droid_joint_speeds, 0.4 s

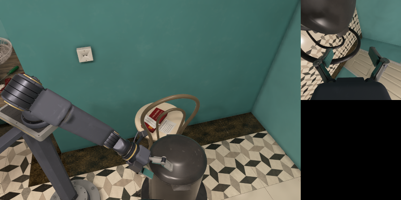R joints 32 52 39 121 7 -32 48, 625 56 921, 73 22 -64, 61 18 77, 96. Camera 791 -325 1652, -36 64 -68, 87 49 0

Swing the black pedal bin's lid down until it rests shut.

done
